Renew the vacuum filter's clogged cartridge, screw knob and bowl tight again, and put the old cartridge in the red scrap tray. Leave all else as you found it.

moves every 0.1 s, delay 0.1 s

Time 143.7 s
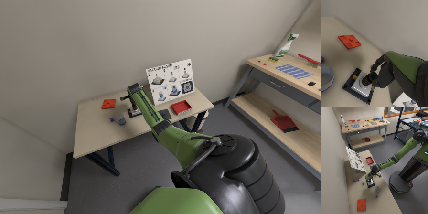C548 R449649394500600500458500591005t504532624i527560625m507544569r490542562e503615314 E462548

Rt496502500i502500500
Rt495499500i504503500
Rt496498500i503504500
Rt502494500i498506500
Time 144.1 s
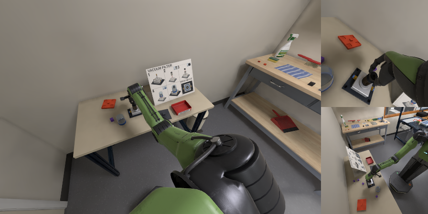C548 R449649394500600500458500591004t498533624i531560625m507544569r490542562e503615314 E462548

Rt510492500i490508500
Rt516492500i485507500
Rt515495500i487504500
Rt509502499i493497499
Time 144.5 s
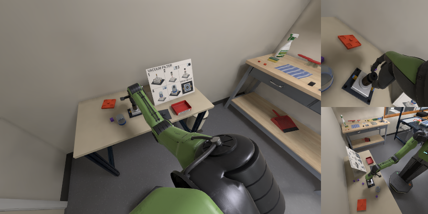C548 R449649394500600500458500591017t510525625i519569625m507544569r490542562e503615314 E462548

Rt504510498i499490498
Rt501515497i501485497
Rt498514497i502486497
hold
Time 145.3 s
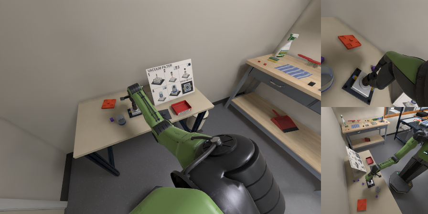C548 R449649394500600500458500591012t513528624i517564625m507544569r490542562e503615314 E462548

hold
Rt499515497i503486496
hold
Rt498501500i502500500
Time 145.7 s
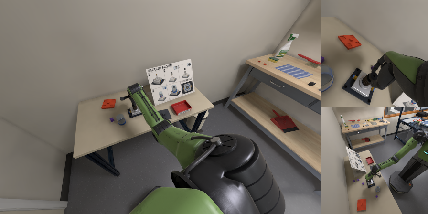C548 R449649394500600500458500591010t509529624i522563625m507544569r490542562e503615314 E462548

Rt497498500i502503500
Rt497497500i502505500
Rt500497500i500504500
Rt505497500i496504500
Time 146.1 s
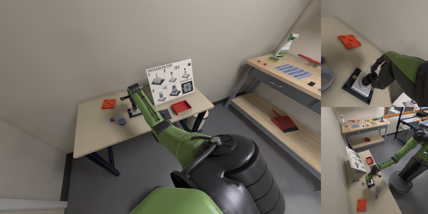C548 R449649394500600500458500591014t506527624i524567625m507544569r490542562e503615314 E462548

Rt508497500i492502500
Rt509498500i492501500
Rt506502500i495498500
Rt503508499i499492499
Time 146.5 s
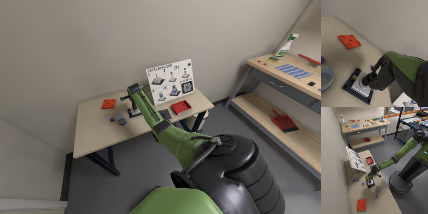C548 R449649394500600500458500591019t515524624i516570625m507544569r490542562e503615314 E462548

Rt501515497i501486497
Rt501515497i502485497
Rt497513497i502487497
hold
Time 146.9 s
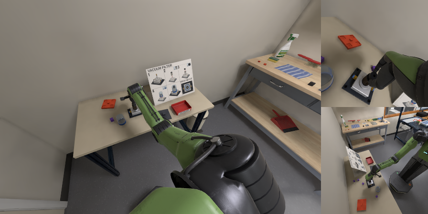C548 R449649394500600500458500591011t516528624i515565625m507544569r490542562e503615314 E462548

hold
hold
Rt499513496i502487496
hold
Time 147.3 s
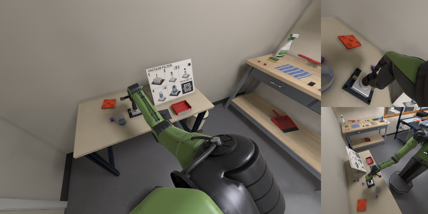C548 R449649394500600500458500591011t514528624i516564625m507544569r490542562e503615314 E462548

Ri503487496
hold
Rt499514497
Rt502509498i500493497
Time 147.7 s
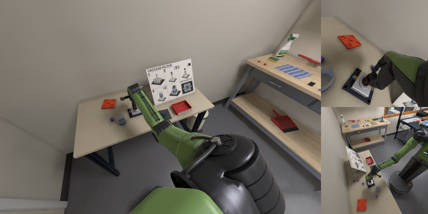C548 R449649394500600500458500591011t512528624i518564625m507544569r490542562e503615314 E462548

Rt501500499i500501499
Rt500495500i500506500
hold
Rt501497500i499504500
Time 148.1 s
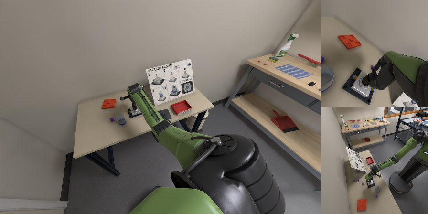C548 R449649394500600500458500591016t512526624i518568625m507544569r490542562e503615314 E462548

Ri498501500
Rt502499500
Rt499500500i501500500
Rt501500500i499500500m500499503r500499502
Rm500499505r500499504
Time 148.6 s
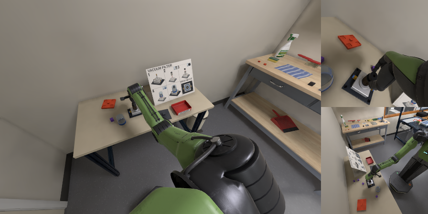C548 R449649394500600500458500591019t513523624i517570625m507544570r490541562e503615314 E462548

Rr500499504
R500499500
R500497500
R500497500t501504500i500497500
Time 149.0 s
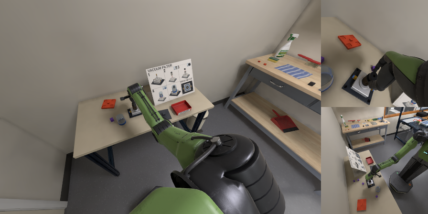C548 R449649394500600500458500591018t514524624i516570625m507543574r490540566e503615314 E462548

hold
hold
Rt500500501i499497500
Rt500498500
Ri500497500
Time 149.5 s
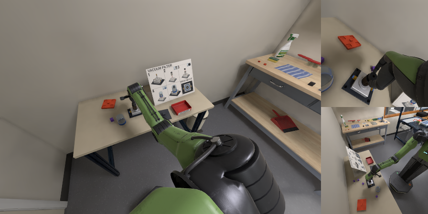C548 R449648394500600500458500591015t515525624i515566625m507543574r490540566e503615314 E462548

Ri500496501
Rt500501500i500501500
Rt501505499i501497499r500500499
R500500499t501509498i501493497m500500497r500500497
Rt501511498i501490497
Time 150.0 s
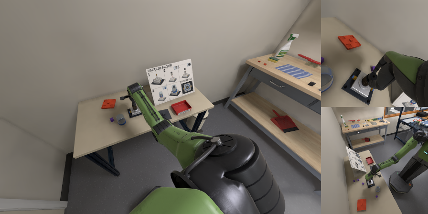C548 R449648394500600500458500591012t515527624i515565625m507544573r490540565e503615314 E462548

Rm500500497r500500497
R500495498m500500497r500500497
R501488496t501510498i502490498m500500497
R502485492t501508498i502488497m500500497r500500497
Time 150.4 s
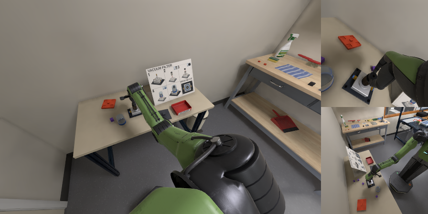C548 R450647393500600500458500591010t515530624i515566625m507544569r490540561e503615313 E462548

R504487485m500500497
R505497478500499500500t500503499i500496499m500500497r500501497
R505503477500498500500t500503500i500499500m500500497
R504505482500498499500t499497502i499505503m499500508r500499508
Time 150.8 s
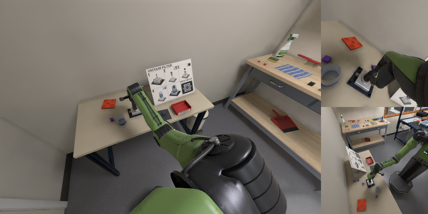C548 R451644386499600501457499590000t516538622i517554623m507544565r490541558e506620309 E462548

R501503491t499497502i499504503
Rt499500502i499502502
Rt500503501i500497501
R500500500500500500500t500504500i501495500m500500501
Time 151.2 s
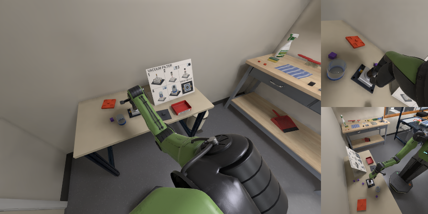C548 R452645383500600500456500590000t515536624i516558626m506544574r490540566e506621308 E462548

Rt500505500i501494500
R500499501t500494500i500504500
R499494503t500485500i499516499
R498491507500501500500t500480500i499521499
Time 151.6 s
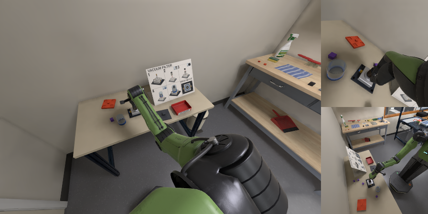C548 R452644384500600500456500590004t515533625i516559627m506543574r490540566e506621308 E462548

R497493513i499516498
R496497517500502500500
R496500517
R496501516500501500500
